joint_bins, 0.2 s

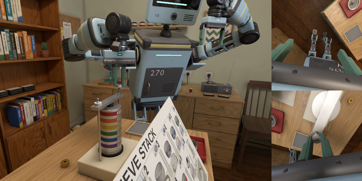R joints 119 64 -79 103 -83 107 -136, 464 -375 293, 0 0 -100, -7 -100 0, 19. L joints 137 32 -66 109 126 -115 90, 339 136 456, 0 0 -100, 0 -100 0, 110. Torso joints 445. Base. Camera 1064 -498 421, -92 29 -25, 30 95 2

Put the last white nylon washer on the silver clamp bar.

125 130 127 131 127 125 129 22 128 128 128 128 128 128 128 255 128 128 128 128
